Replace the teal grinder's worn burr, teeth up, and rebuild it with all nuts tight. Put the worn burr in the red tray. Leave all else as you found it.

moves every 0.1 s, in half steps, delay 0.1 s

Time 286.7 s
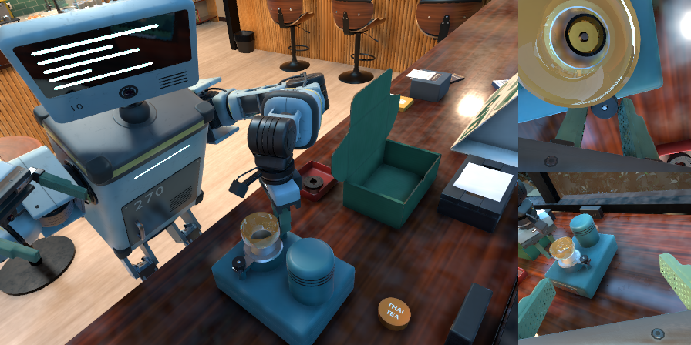C537 R418585342589543486481507402110e321616326 L497633380500600500451500587031e521593452

L500500500500392500500
L500500500498390501500
L500500500498388501500
L500500500500396500500e495482503
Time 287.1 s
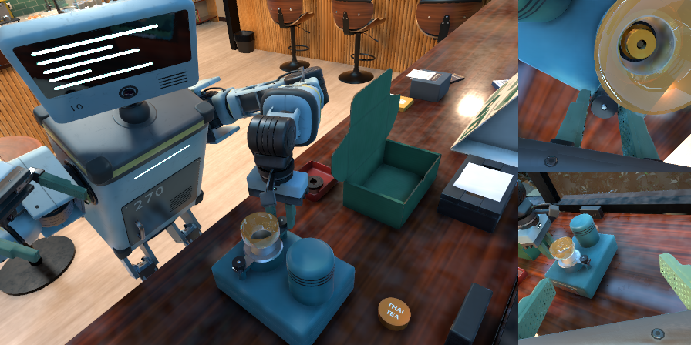C537 R418585342589543486481507402110e321616326 L497633380500600499403500523031e521590453

L500500500502436501500
L500498500500478500500
hold
hold
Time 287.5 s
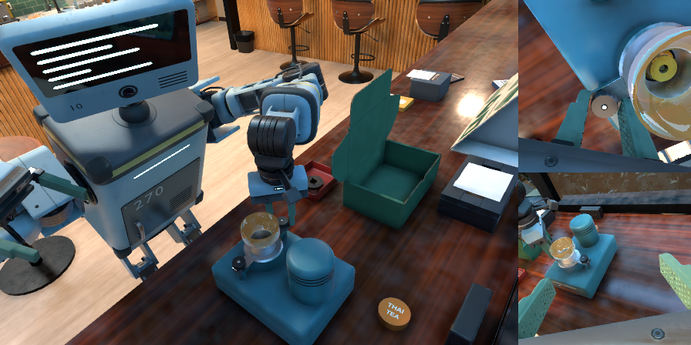C537 R418585342589543485481507402110e321616326 L498633380500600500400500494031e520588453

L500500500500536500489
L500500500500574500500
L500502500500596500500
L500502500500604500500
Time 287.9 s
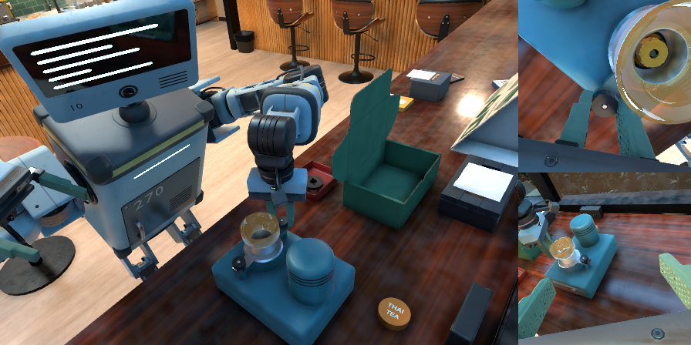C537 R418585342589543485481507402110e321616326 L498633380500600500408500539026e521590453

L500502500500608500493e501510496
L500502500501610498504
L500502500501612498500
L500502500500604500500
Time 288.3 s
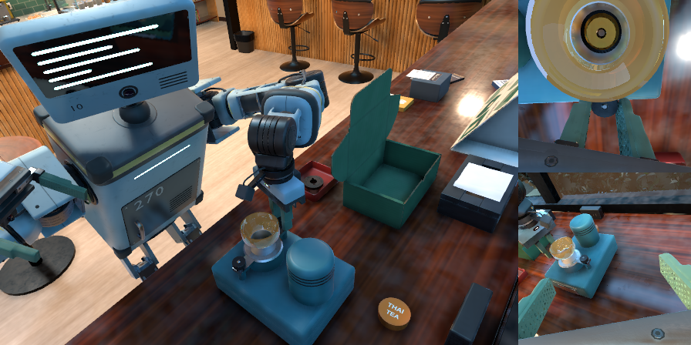C537 R418585342589543486481507402110e321616326 L498633380500600500466500594026e521593452

L500502500500564500500
L500502500500522500500
hold
hold
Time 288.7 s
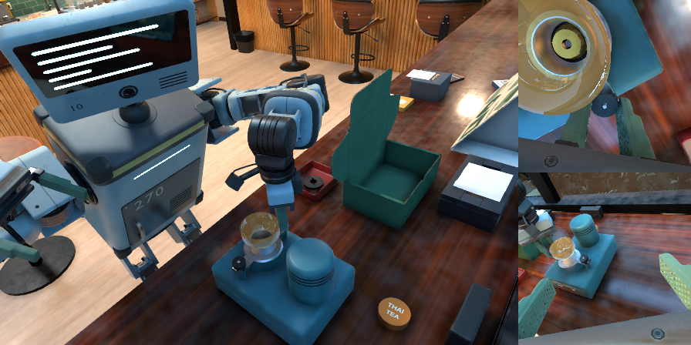C537 R418585342589543485481507402110e321616326 L498633380500600500494500600026e522594451

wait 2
L500502500500464500510
L500502500500428500505
L500500500500406500500e498486508
L500498500500394500500
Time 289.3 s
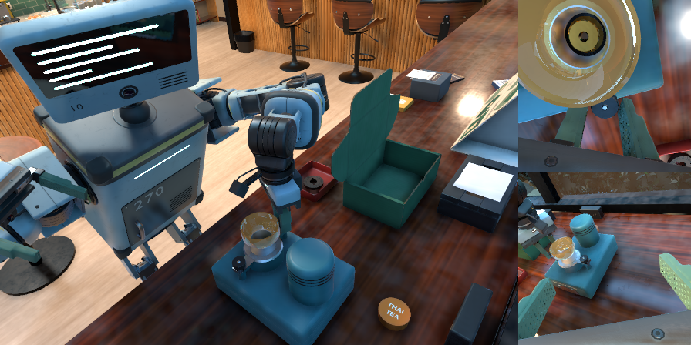C537 R418585342589543486481507402110e321616326 L498633380500600500451500587031e521593452

L498498499500390500500
L498500499499390502500
L500500500498390499500e496478507
L502500501500398500500
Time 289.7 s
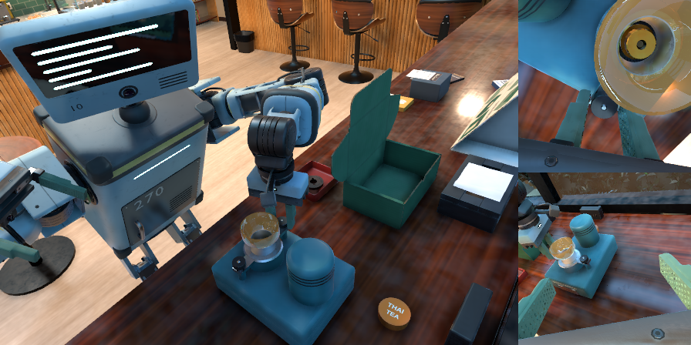C537 R418585342589543486481507402110e320616326 L497633380500600500403500523031e521589453

L500498500500436500500
L500500500500476500500
L500500500
hold
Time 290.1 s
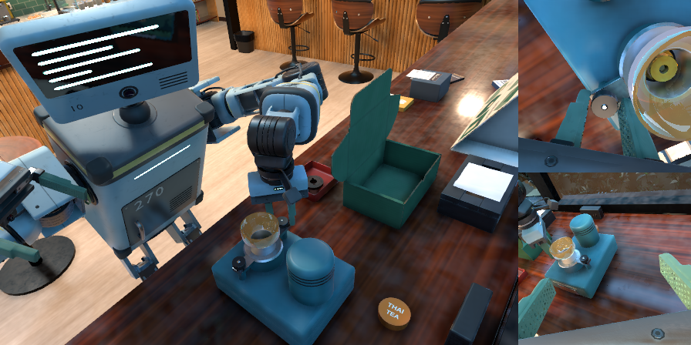C537 R418585342589543485481507402110e320616326 L498633380500600500400500494031e520588453

L500500500500508500489
L500500500500536500500
L500500500500570500500
L500500500500594500500
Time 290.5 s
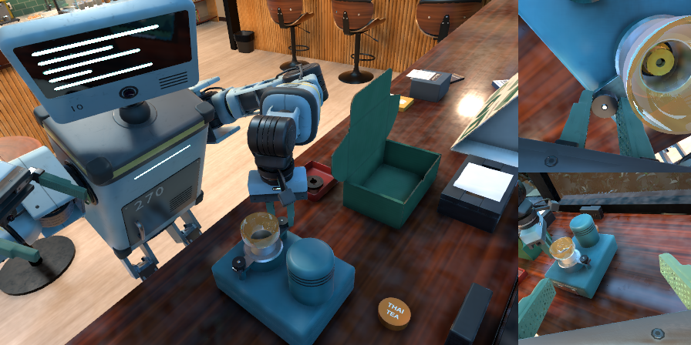C537 R418585342589543486481507402110e320616326 L498633380500600500402500521026e521589453

L500500500500604500493
L500500500500608500504
L500500500500610500500e502510499
L500500500500612500500
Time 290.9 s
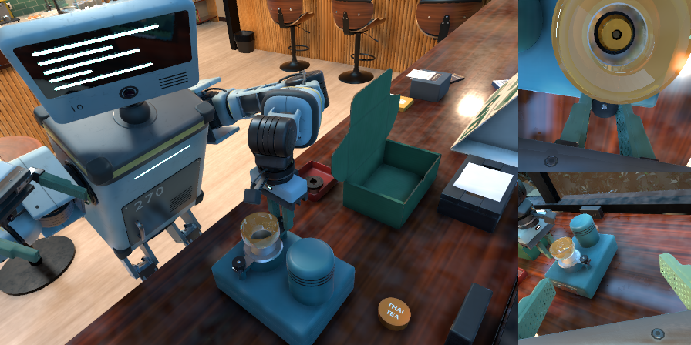C537 R418585342589543486481507402110e320616326 L498633380500600500447500585026e521593452

L500500500498604499500
L500500500498564499500
L500500500500522500500
hold
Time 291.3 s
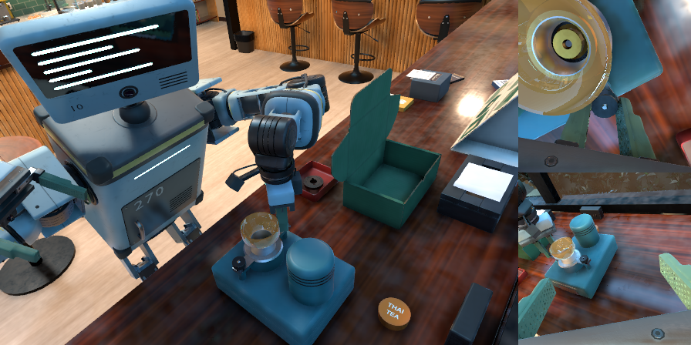C537 R418585342589543486481507402110e320616326 L498633380500600500494500600026e522595452

hold
L500500500500464500510
L500500500500426500505
L500500500500406500500
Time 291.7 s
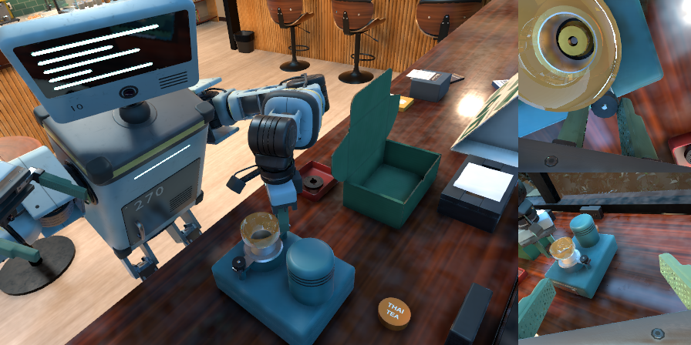C537 R418585342589543486481507402110e321616326 L498633380500600500468500595031e522594452

L500500500500396500500e496480505
L500500500500390500500
L500498500500390500500
L500500500500390500500
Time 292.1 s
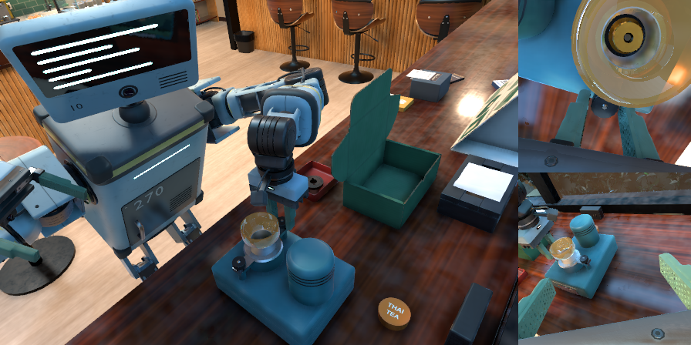C537 R418585342589543485481507402110e321616326 L498633380500600500410500543031e521590453

L500500500499396502500
L500500500500436500500
L500500500500478500500
hold
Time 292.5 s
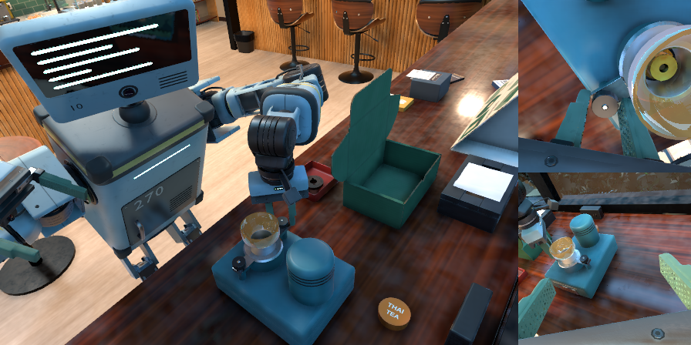C537 R418585343589543486481507402110e321616326 L498633380500600500400500494031e520589453

L500500500
L500500500500506500489
L500500500500536500500
L500500500500570500500e502506501
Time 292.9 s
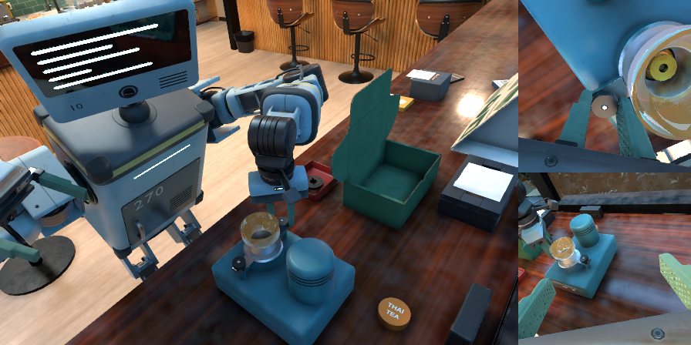C537 R418585342589543485481507402110e321616326 L498633380500600500400500506026e521589453

L500500500498594499500
L500500500498604499493
L500500500501608498504
L500500500501610498500
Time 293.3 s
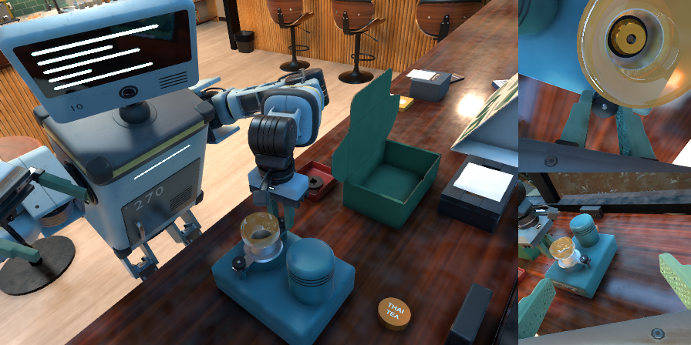C537 R418585342589543486481507402110e321616326 L498633380500600500431500572026e521592452

L500500500501612498500
L500500500500604500500e502506501
L500500500500564500500
L500500500500522500500
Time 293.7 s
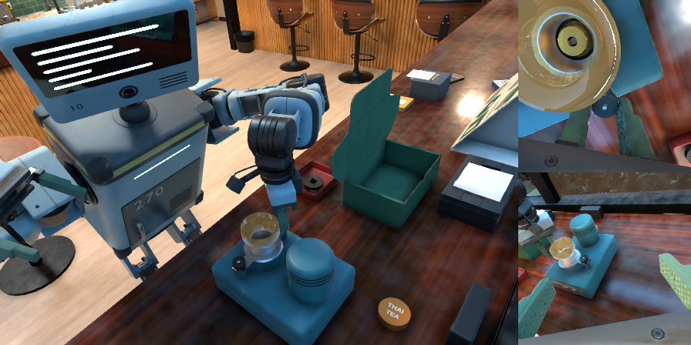C537 R418585342589543486481507402110e321616326 L498633380500600500493500600026e522594452

hold
hold
L500500500500500500510
L500500500500500500505
hold
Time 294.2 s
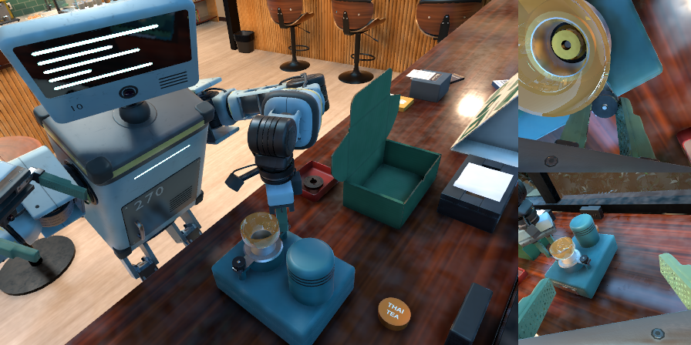C537 R418585342589543485481507402110e321616326 L498633380500600500495500600034e522594452

hold
L500500500500480500500
L500500500500446500500
L500500500500418500500
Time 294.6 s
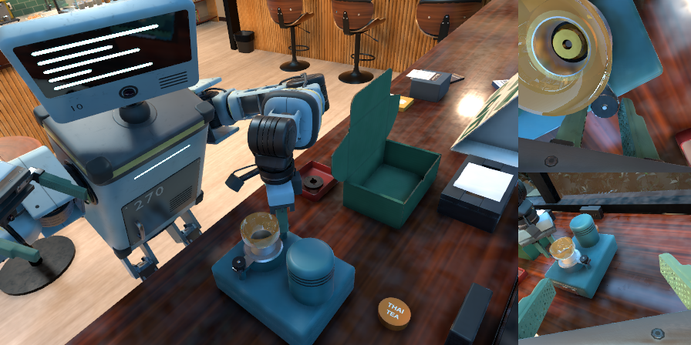C537 R418585342589543485481507402110e321616326 L497633380500600500483500599031e521594452

L500500500500400500500
L500500500500392500500
L500500500498390499500
L500500500498390499500e498482508
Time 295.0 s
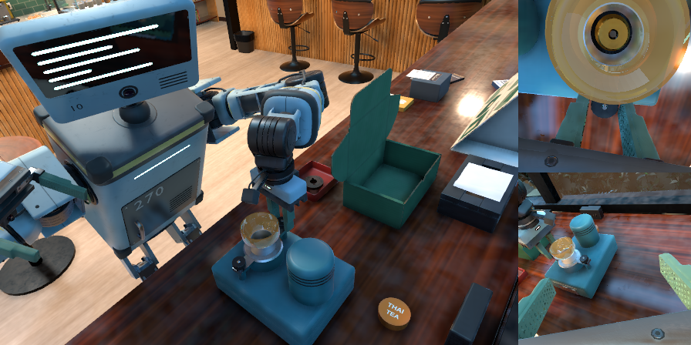C537 R418585342589543485481507402110e321616326 L497633380500600500420500560031e521591452

L500500500499390502500
L500500500499414502500
L500500500500458500500
hold
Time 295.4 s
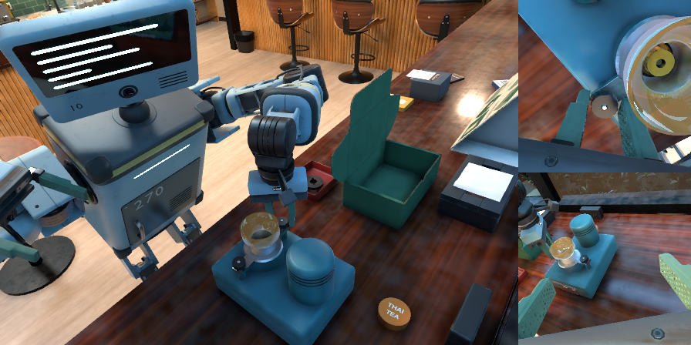C537 R418585342589543485481507402110e321616326 L498633380500600500400500495031e521589453

L500500500
hold
L500500500500500500484
hold
hold
